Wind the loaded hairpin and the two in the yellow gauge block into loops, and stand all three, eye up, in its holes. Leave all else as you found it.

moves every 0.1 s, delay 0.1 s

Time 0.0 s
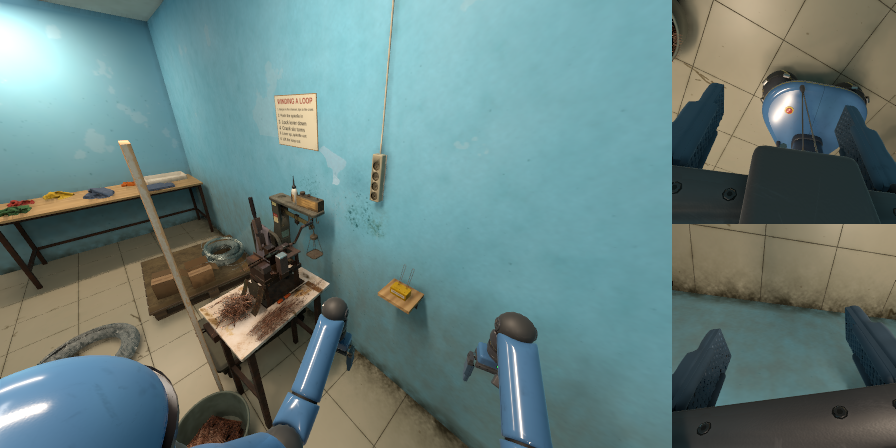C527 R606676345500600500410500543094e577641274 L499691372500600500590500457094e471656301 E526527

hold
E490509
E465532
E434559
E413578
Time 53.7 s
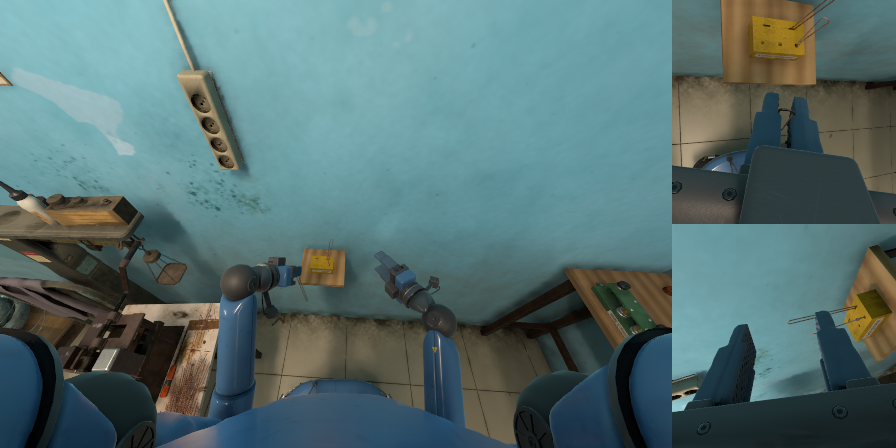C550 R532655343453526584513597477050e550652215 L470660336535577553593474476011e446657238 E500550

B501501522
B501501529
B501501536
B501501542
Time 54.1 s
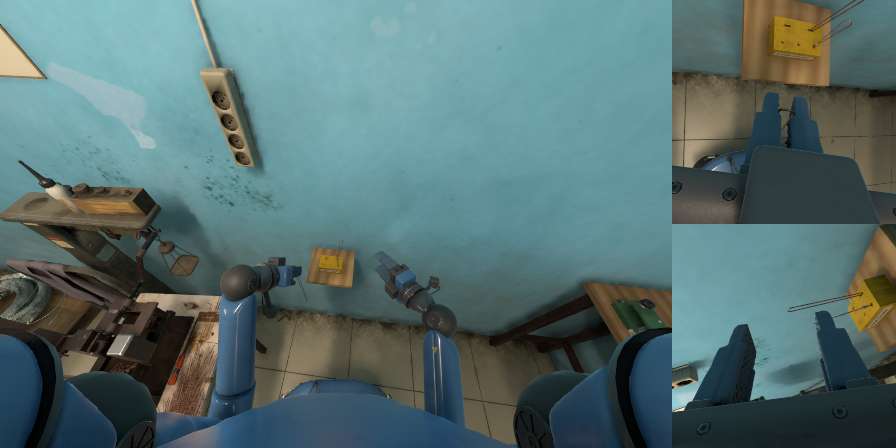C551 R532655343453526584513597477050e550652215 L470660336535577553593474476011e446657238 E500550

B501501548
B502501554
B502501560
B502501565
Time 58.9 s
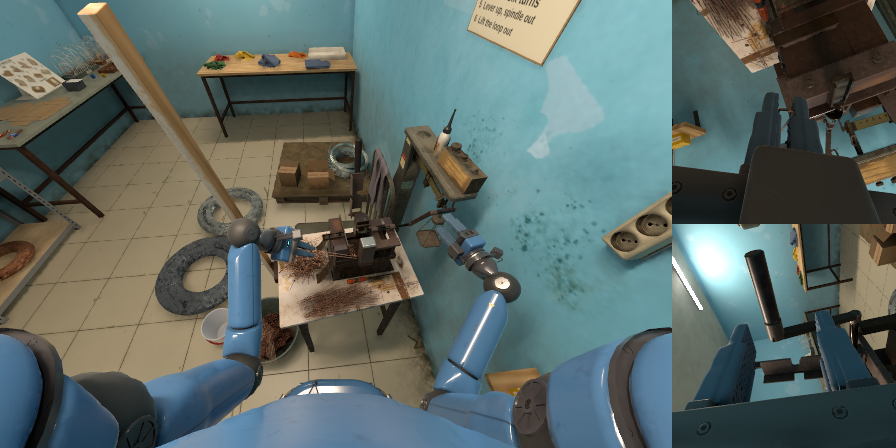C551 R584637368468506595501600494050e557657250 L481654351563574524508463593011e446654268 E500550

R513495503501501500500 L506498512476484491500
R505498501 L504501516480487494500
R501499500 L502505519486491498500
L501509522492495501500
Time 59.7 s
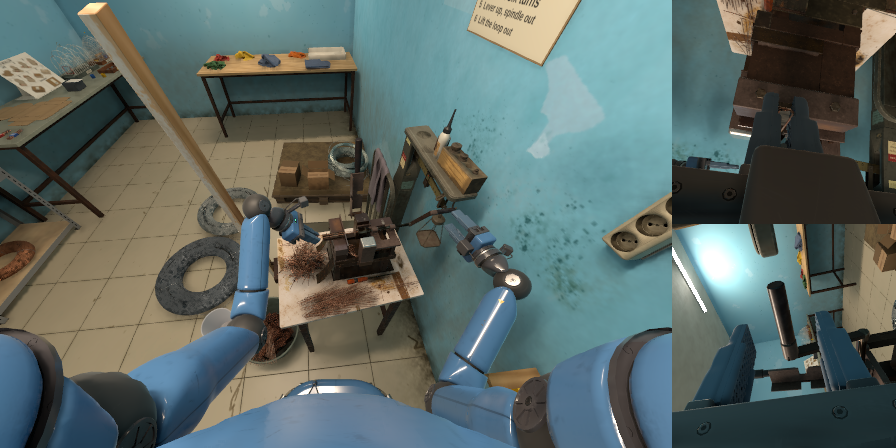C551 R589636370469505595501600495050e560657253 L483658366563577511481501598011e446647286 E500550

hold
hold
hold
L500502499500499500500
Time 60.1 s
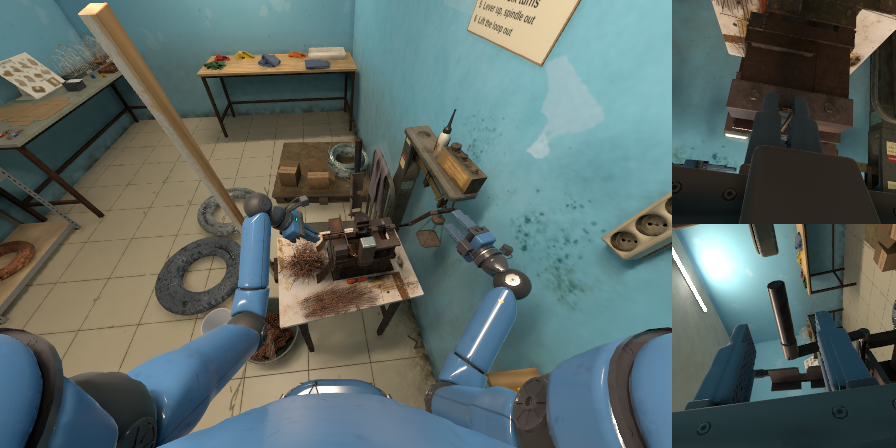C550 R589635370469505595501600495050e560657254 L483659367563577511482501598011e446647288 E500550

L500504500
L500504500
L499504500
L499505500
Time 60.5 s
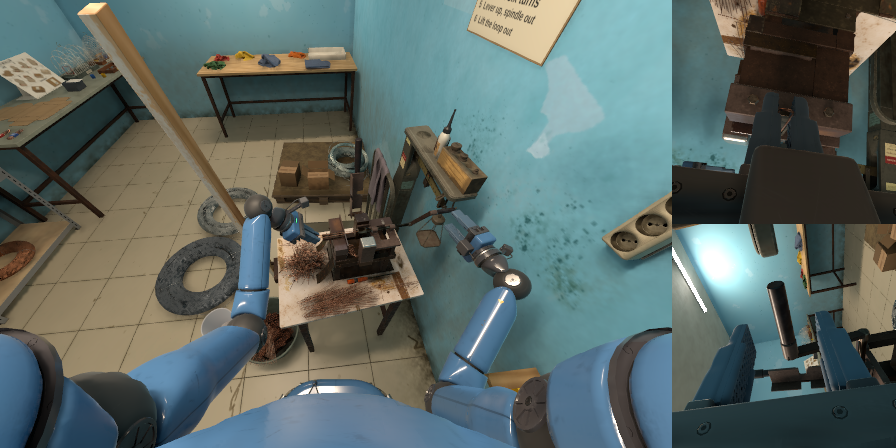C551 R589636370469505595501600495050e560657254 L483660367563577512481501598011e446647287 E500550

L500505500
L500503500
L500502500501500500519
hold
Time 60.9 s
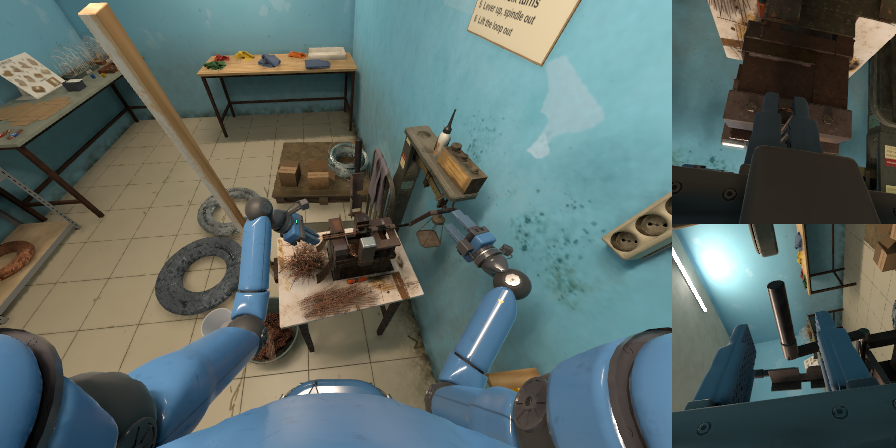C550 R589635370469505595501600495050e560657254 L483662367563577512481501598011e446647286 E500550

hold
hold
hold
hold
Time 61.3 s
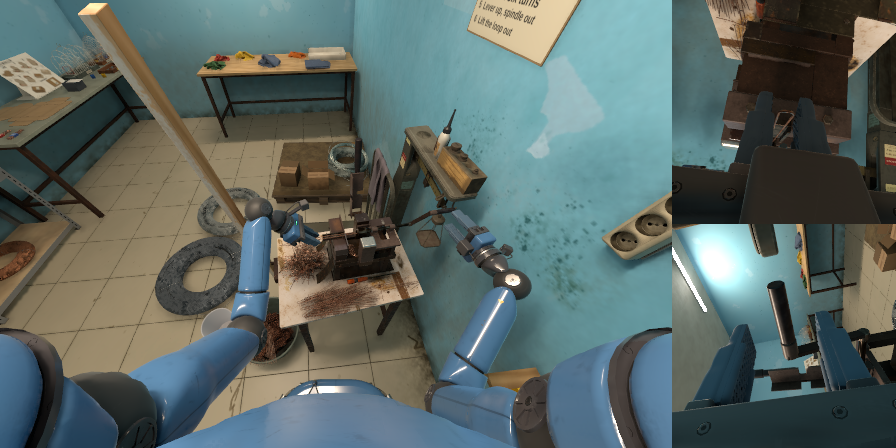C550 R589635370469505595501600495050e560657254 L483662367563577512481500598027e446648286 E500550

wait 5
L500499500
hold
hold
hold
L499494499500499499500
L498486500500499497520
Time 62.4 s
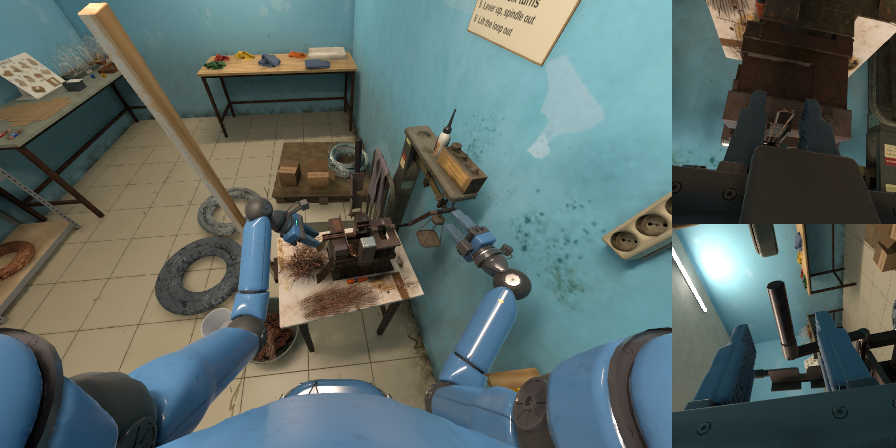C550 R589635370469505595501600495050e560657254 L483662367563577512481500598030e446647286 E500550

L499474503502500493500
L503462507503500490500
L511454516503500488500
L519450524504500487500
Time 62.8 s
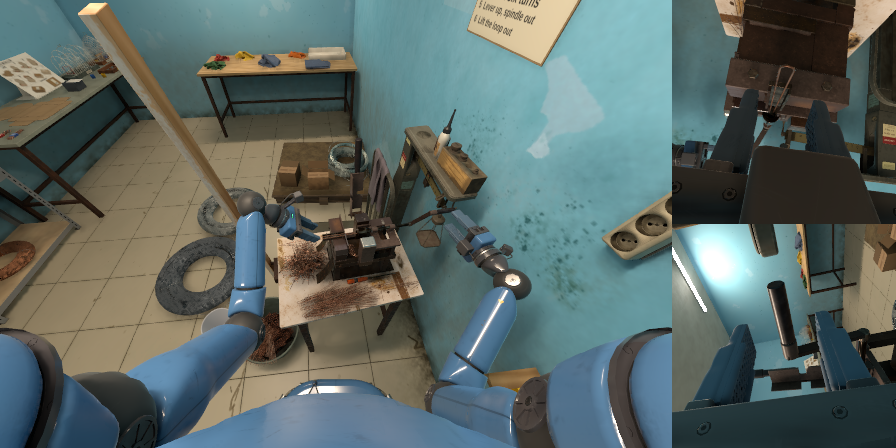C550 R589635370469505595501600495050e560657254 L483651368570570515480499598049e445646288 E500550

L525449530503500486500
L527450534502501486500
L527451536500501487500
R500499501 L526453538499500488500
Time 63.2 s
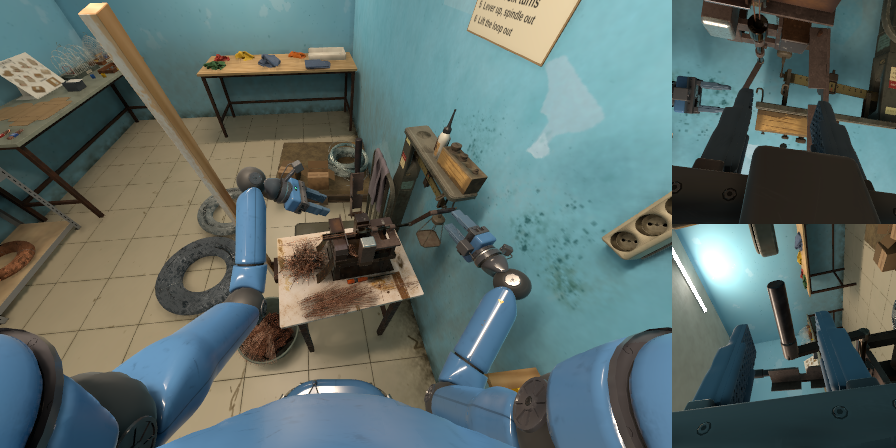C550 R589635370469505595501600495050e560657254 L493629381582554517480499598050e446637302 E500550

R499499502 L526455539498499489500
R498500505 L526459539496499490500
R497500510 L528468535496499491500
R495500515 L529478529496499493500
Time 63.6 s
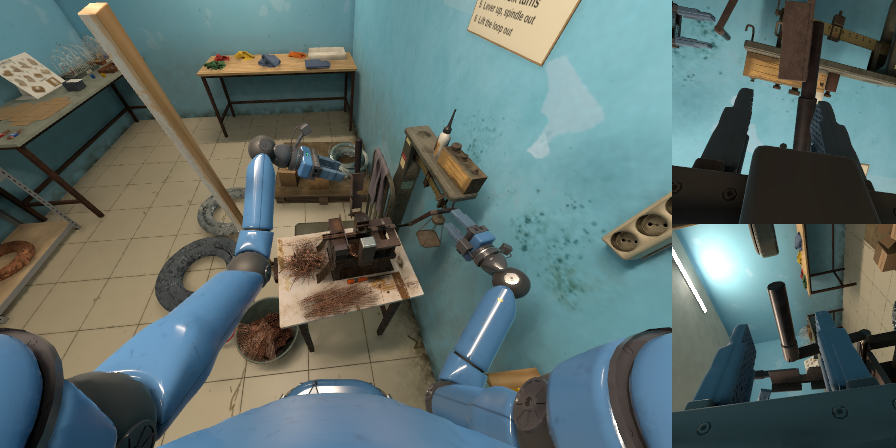C550 R589635371469505595501600495050e561656254 L504610398590540515481506598050e449621317 E500550

R494501520 L531491519497499496500
R494501521500500500460 L531501511499499498466
R495500517500500500460 L525506506
R496499510500500500460 L516506503500499500500
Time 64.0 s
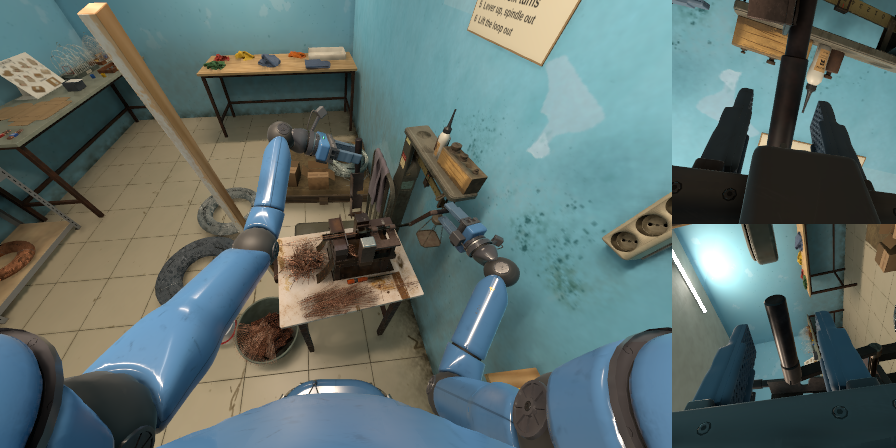C551 R586636379469505595501600495050e563656259 L518604407593534514481512597050e455610324 E500550

R498499504 L507503501
R499499500500500500460 L501501499
R500499499500500500471
hold
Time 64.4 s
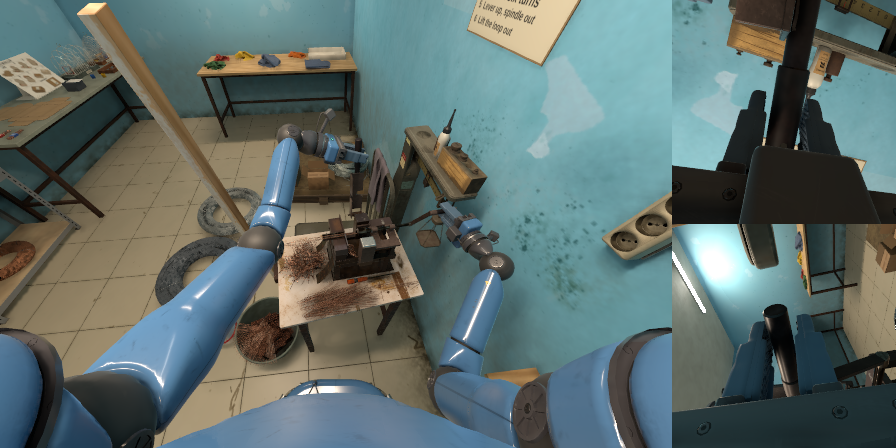C551 R585636382469505595501600495015e563655261 L522606408593534515480512597025e457610324 E500550

hold
hold
R497500499
R493500498
R488499497
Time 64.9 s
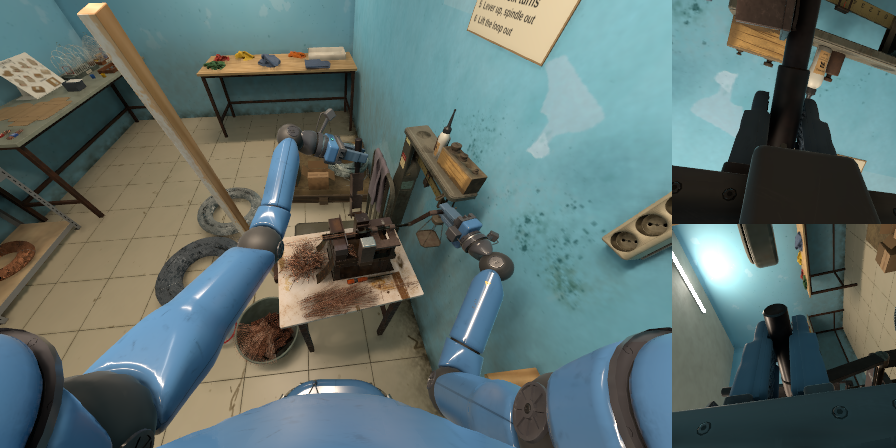C551 R585636382469505595501600495015e563655260 L522606408593534515480512597026e457610324 E500550

R485499497
R483499497
R483499497
R486499497
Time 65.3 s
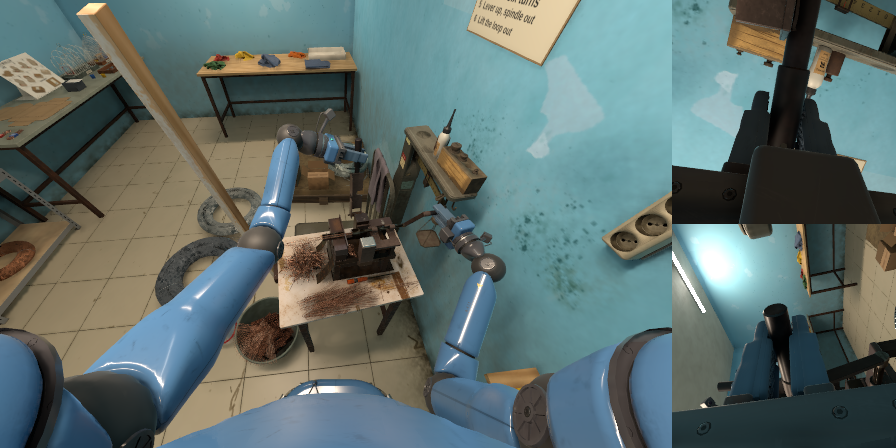C551 R579636381469505595501600495015e561656258 L522606408593534515480512597026e457610324 E500550

R490499498 L500500498
R494499499 L502498489505500501500
L504497477512500503500
R497499499 L507497464518501504500
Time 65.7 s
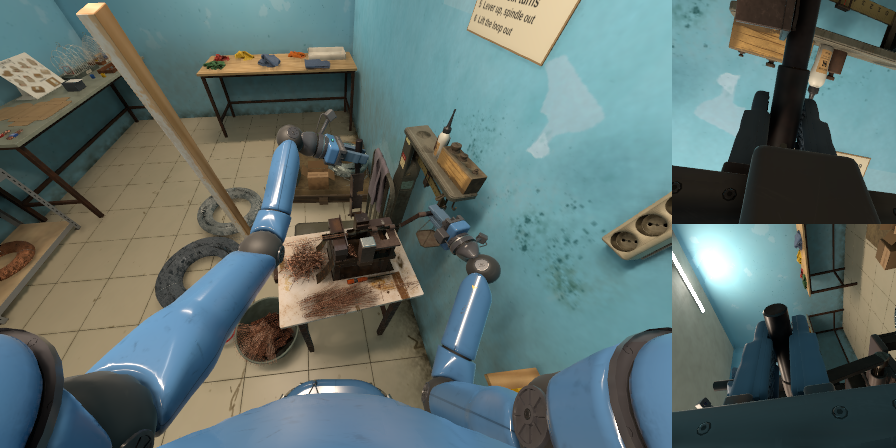C551 R576636380470505595501600495015e559656256 L522605405592534517480506598026e457612322 E500550

L508499455522501504500
L509504451525501504500
L510509449526501505500
L509515450527501505500
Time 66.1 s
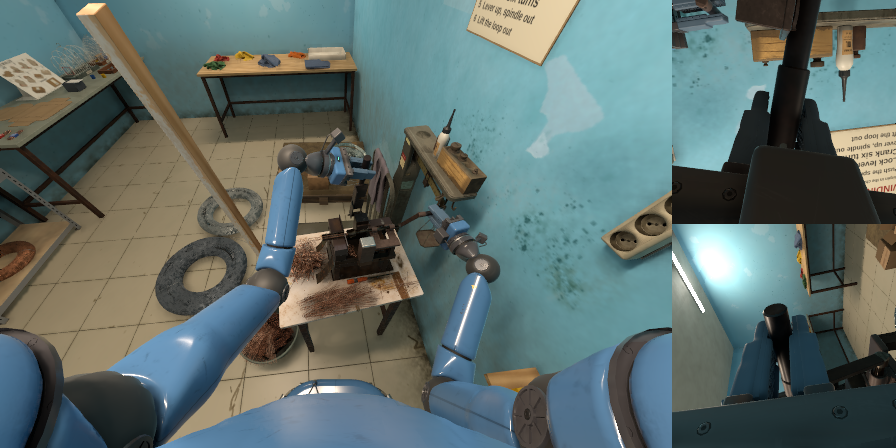C550 R576636380470505595501600495015e559656256 L526605386590532529481471594026e459630308 E500550

L509519452527501505500
L508525455527500506500
L508529457527500506500
L507534460527500505500
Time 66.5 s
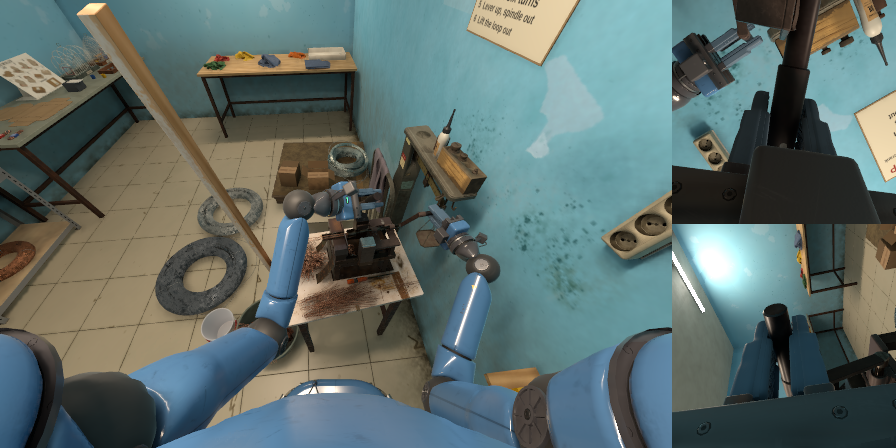C550 R576636380469505595501600495015e559656256 L530614365588526541485434574026e459647285 E500550

L507537464527500505500
L506541469527500505500
L505543473527501505500
L504544478526500505500
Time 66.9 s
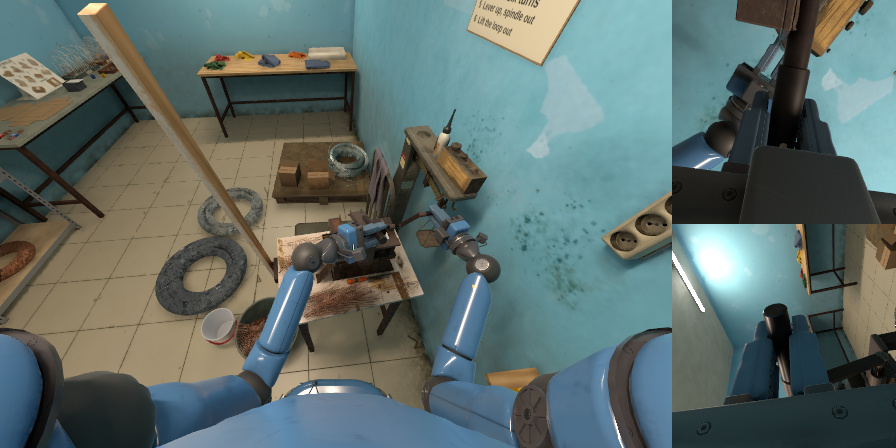C550 R576636380469505595501600495015e559656256 L533631350586514549492409540026e452656259 E500550

L503543483524500504500
R497499499 L502538488521500504500
R498499500 L501531493517500503500
R499499500 L500520496511500502500
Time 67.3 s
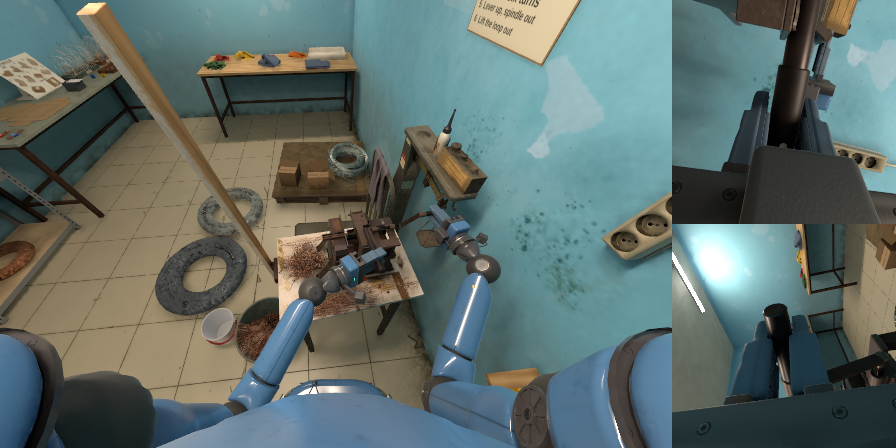C551 R576636380469505595501600495015e559656256 L535649343586502552498400506026e446657244 E500550

L500509498
L500501499500500501500
hold
hold
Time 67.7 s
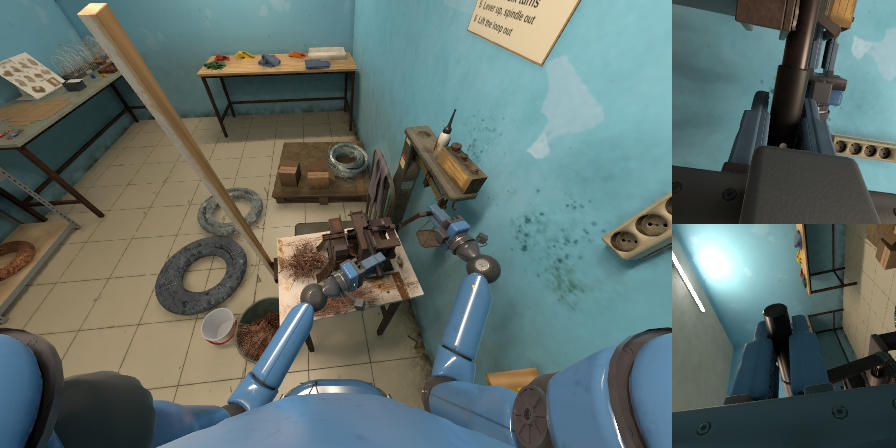C551 R576636380469505595501600495015e559656256 L535653343586499552499400500026e445657243 E500550

hold
R502510482
R506522466
R507540461
R506553467
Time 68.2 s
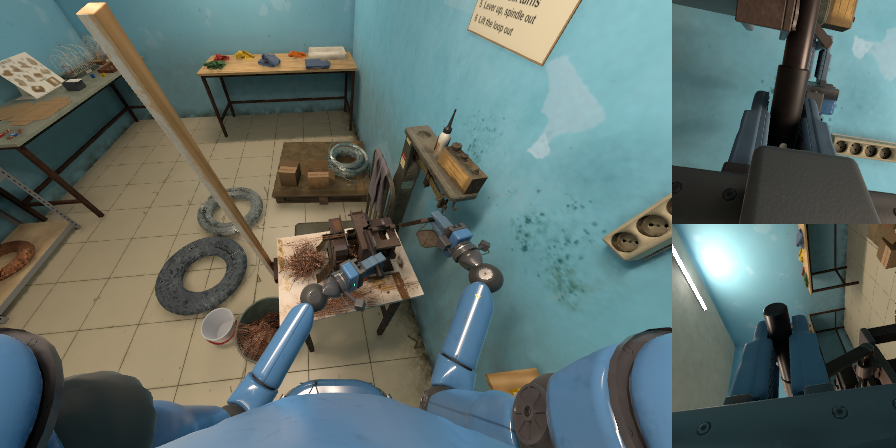C551 R578640373469504595501600496015e557657250 L535653343586500552499400500026e445657243 E500550

R503565482
R500569499
R496565517
R494559531
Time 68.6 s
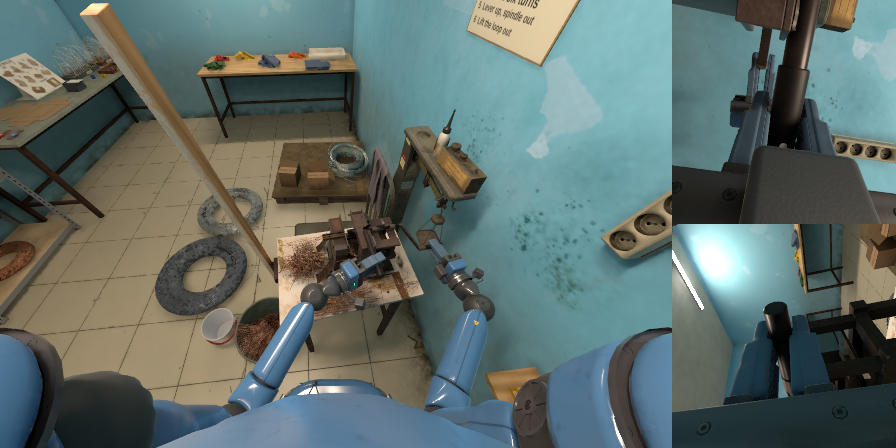C550 R580664365469503595501600497015e552657244 L535653344585500552500400500026e446657244 E500550

R491547544
R489536554
R488517560
R488501563
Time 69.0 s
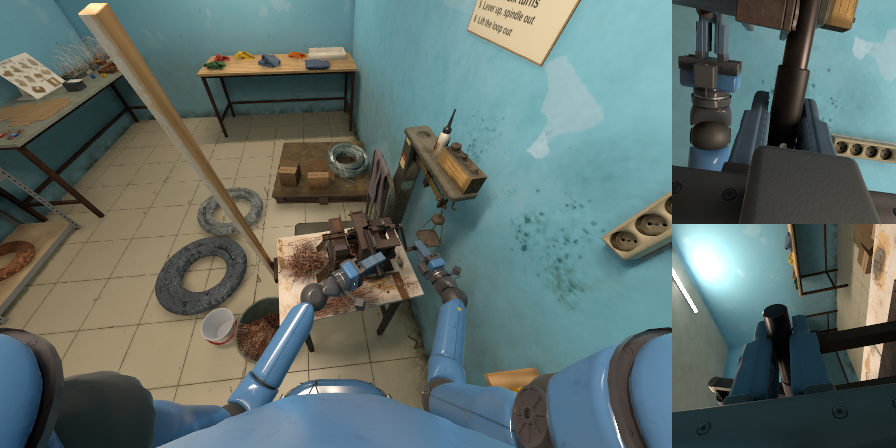C550 R576684382469504595501600496015e560656258 L535653343585500552500400500026e445657243 E500550

R488482561
R489467555
R491451543
R494441530
